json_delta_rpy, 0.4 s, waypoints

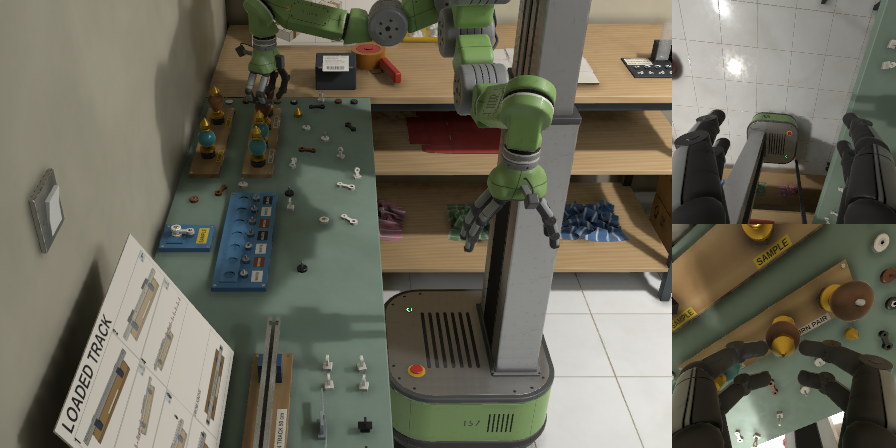R 533 -223 99, 0 -1 -100, -50 -87 1, 29, tips 19 -23 131, 18 23 131, -18 22 131, -18 -22 131. L 54 565 210, 0 0 -100, 100 7 0, 126, tips 18 74 147, 18 -74 147, -18 -74 147, -18 74 147. Base. Camera 348 1728 1016, 0 -83 -56, -100 0 -1

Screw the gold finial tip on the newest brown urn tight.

{"right": {"position": {"x": -1.5, "y": -7.4, "z": -0.2}, "rotation": {"roll": 0.0, "pitch": 0.1, "yaw": 25.7}, "thumb": {"thumb_x": 0.0, "thumb_y": -0.8, "thumb_z": 0.1}, "index": {"index_x": 0.0, "index_y": 0.6, "index_z": -0.1}, "middle": {"middle_x": 0.0, "middle_y": 0.2, "middle_z": 0.1}, "ring": {"ring_x": 0.0, "ring_y": 0.4, "ring_z": 0.1}}, "left": {"position": {"x": 0.3, "y": 0.1, "z": -0.1}}, "base": {"forward": 0.0, "left": 0.1, "turn_left": 0.0}}
